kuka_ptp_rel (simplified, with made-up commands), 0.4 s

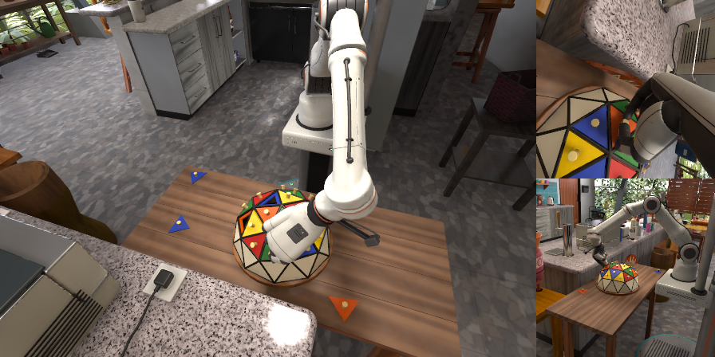R joints -18 38 89 -60 77 34, 617 58 146, -50 -32 -80, 81 -51 -30, 1, tips 24 49 155, 26 80 157, 9 63 92, -14 60 82, -31 59 74. Torso joints 541. Base. Camera 1008 186 789, -65 -29 -70, -36 93 -4

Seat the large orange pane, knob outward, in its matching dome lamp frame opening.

PTP_REL {A1 0.00, A2 -0.08, A3 0.56, A4 0.03, A5 -0.48, A6 0.50}
GRIP(4.2)
SET_thumb({thumb_x -0.7, thumb_y -5.5, thumb_z 1.3})
SET_index({index_x -0.6, index_y 6.6, index_z 2.1})
